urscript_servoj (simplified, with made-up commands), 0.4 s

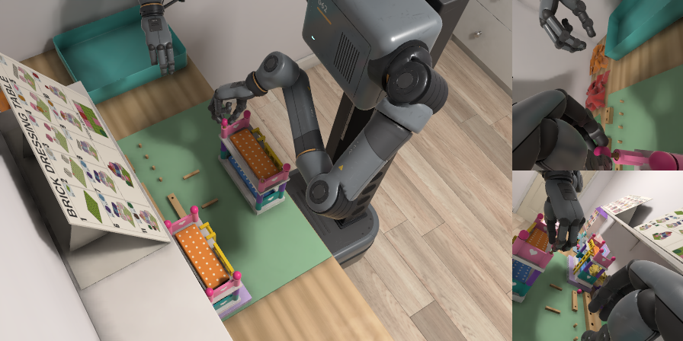R joints 67 102 -115 106 1 48 49, 427 -314 248, 10 32 -94, 27 90 34, 22, tips 17 28 123, 25 66 124, 6 66 124, -13 40 66. L joints 45 22 -91 124 -4 -92 54, 354 -102 221, 33 24 -91, -68 73 -6, 10, tips 17 -33 123, 25 -59 125, 6 -60 125, -14 -43 57. Torso joints 769. Base. Camera 763 646 1415, -29 -41 -86, -87 49 6
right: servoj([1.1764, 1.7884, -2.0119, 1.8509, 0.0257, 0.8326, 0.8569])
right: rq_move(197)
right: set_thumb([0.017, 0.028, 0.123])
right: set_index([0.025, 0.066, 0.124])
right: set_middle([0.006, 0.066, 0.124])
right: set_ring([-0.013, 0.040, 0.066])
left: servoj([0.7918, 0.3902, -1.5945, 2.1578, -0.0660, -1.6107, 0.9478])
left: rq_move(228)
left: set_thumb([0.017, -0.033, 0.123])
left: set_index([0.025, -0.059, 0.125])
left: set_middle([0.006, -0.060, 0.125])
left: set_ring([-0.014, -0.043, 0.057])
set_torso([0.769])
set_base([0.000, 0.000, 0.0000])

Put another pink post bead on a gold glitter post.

right: servoj([1.1780, 1.7902, -2.0113, 1.8517, 0.0235, 0.8335, 0.8601])
right: rq_move(196)
right: set_ring([-0.013, 0.040, 0.067])
left: servoj([0.7975, 0.3958, -1.6203, 2.1396, -0.0742, -1.5879, 0.9735])
left: rq_move(255)
left: set_thumb([0.018, -0.044, 0.120])
left: set_index([0.025, -0.055, 0.123])
left: set_middle([0.006, -0.054, 0.122])
set_torso([0.768])
set_base([0.000, 0.000, 0.0001])
